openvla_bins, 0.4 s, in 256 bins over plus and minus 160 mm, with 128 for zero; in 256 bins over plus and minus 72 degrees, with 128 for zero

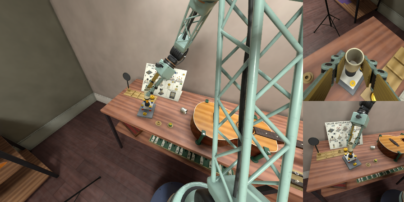R -27 -73 773, -59 70 40, -29 -65 70, 42. Base. Head -5 42. Camera 653, 0 -74 -67

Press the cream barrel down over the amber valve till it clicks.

128 150 149 128 128 128 48 128 128 128 128 128
